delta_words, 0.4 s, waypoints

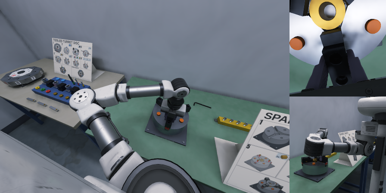R 139 469 302, 1 100 1, 94 0 -34, 32. Base. Camera 613, 0 70 72, 100 0 0

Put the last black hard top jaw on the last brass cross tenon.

R down 8 near 1 tipaway 0 close 32 B500500500
